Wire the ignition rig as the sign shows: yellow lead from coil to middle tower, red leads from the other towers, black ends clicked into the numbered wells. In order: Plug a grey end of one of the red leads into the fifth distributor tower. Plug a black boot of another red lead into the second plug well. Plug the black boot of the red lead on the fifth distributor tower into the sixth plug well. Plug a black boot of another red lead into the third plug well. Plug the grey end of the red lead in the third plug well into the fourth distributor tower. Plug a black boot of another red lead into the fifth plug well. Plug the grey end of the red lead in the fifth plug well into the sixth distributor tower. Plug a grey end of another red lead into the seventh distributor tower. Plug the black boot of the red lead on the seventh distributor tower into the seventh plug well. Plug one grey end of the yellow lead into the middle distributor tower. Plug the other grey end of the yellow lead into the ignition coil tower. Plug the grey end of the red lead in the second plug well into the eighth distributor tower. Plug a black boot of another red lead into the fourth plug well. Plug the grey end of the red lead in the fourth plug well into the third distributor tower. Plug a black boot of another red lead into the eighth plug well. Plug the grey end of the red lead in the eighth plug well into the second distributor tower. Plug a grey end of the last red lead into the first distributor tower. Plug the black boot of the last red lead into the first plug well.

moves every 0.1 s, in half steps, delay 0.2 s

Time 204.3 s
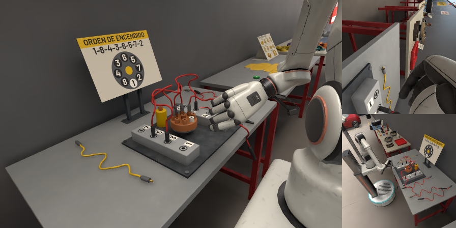C525 R532586409436558551438501421016t525541654i524593656m509562605r486557594l470555585e576457350

R557520515497496500500
R583530527493490501500
R598536535487484500500
R603540541486480499500
R603542541486478496500
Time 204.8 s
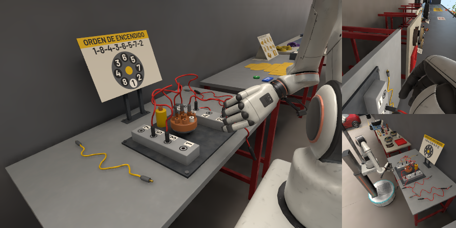C525 R551593415431560541446495416016t525541654i524593656m509562605r486557594l470555585e586465362

R600542541488480495500
R599542542492484494500
R597546544498488491500
R594548546504492489500
R587550547508494488500
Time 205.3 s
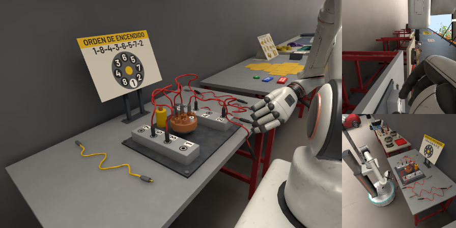C525 R579605426428565523461490408016t525541654i524593656m509562605r486557594l470555585e600487378

R580556551510498487500
R559568557510500487500
R535578560508500488500
R508578546
R485568529
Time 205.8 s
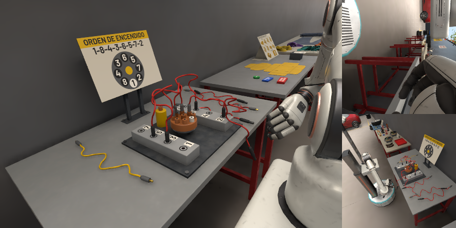C525 R595622439432569525464498407016t525541654i524593656m509562605r486557594l470555585e608508386

R479550515
R482534510
R491516505
hold
hold
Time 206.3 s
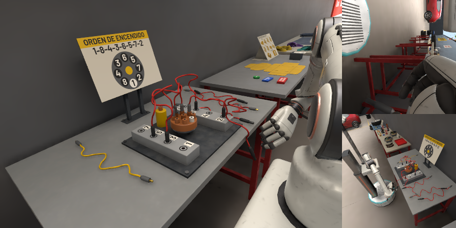C525 R592635444433570526464499407016t525541654i524593656m509562605r486557594l470555585e607518390

hold
R482512497503502503500
R465524496505502509500
R459530495505502512500
R463528497503502510500
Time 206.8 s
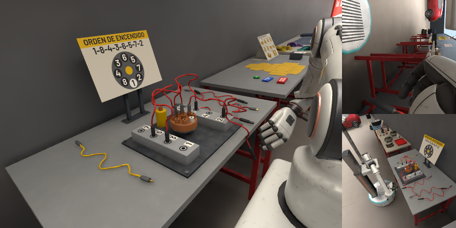C525 R588637444431567528463500407016t525541654i524593656m509562605r486557594l470555585e606519391

R469526500502502506500
R477522504
R485514504
R491508502
R496502501
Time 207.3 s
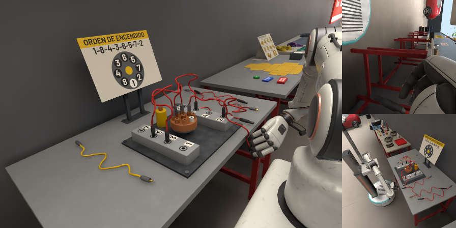C525 R580644444428563530461500408016t525541654i524593656m509562605r486557594l470555585e605525392

R497498500
hold
hold
Rt500502500i500497500
Rt500504500i501495500
hold
